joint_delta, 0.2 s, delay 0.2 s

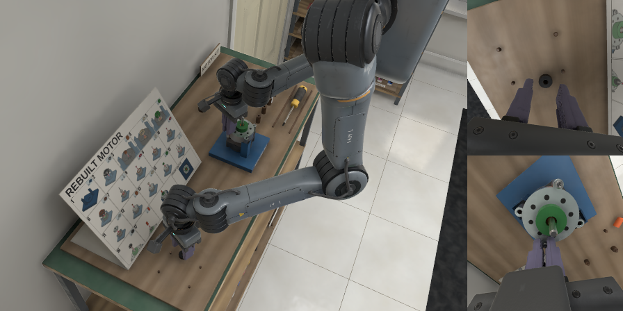R joints 4 -4 -58 85 69 -92 102, 309 31 125, 0 0 -100, -92 40 0, 8. L joints -18 -6 36 97 -30 -78 -121, 251 409 58, 0 0 -100, 91 -41 0, 37. Torso joints 651. Base. Camera -37 849 1087, 23 -59 -78, -90 -44 6

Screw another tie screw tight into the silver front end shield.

R499493504494530506880515 L500500501501499499500500 B500500500
